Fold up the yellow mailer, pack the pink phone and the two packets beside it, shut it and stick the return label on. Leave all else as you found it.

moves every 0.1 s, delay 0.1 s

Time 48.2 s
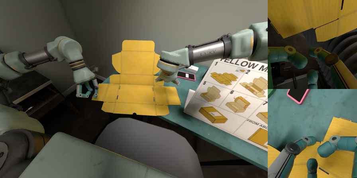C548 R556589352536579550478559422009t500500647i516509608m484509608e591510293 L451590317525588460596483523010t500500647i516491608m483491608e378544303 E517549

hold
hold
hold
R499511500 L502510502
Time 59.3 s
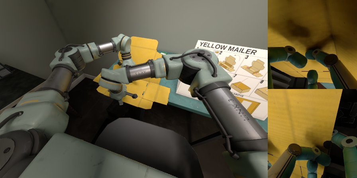C548 R483606330502593536423524441030t500524611i522513647m484509608e551537308 L498603362517593467524529593014t500493642i517491609m483491608e432549339 E517549

Ri498497498 Lt500515509
R501498500i497496498 Lt500516509
R501494499i496495498 Lt500517510
R501490499i496495499 Lt500519510
R501486499501500500500i496495500 Lt500520510
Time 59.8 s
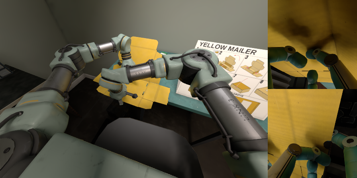C548 R483606331502593536423524441029t500524611i521513646m484509608e551537308 L498603363517593467524529593013t500494643i517491609m483491608e432549339 E517549

R501485499 Lt500522511
R501484500502500500500i498496501 Lt500523511
R501483501 Lt500523511
R502481503502500500500i498497499 Lt500524511
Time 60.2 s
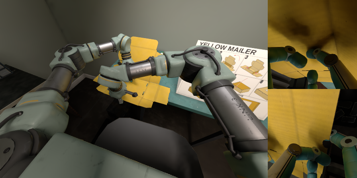C548 R483602330502593537422525442029t500524611i521512647m484509608e551535308 L498603362517593467524529593013t500495644i517491609m483491608e433549339 E517549

R503480504i497497497 Lt500525511
R504480505502500500500i499499497 Lt500526512
R504480506i499500497 Lt500527512
R505481508502500499500i497499497 Lt500528512
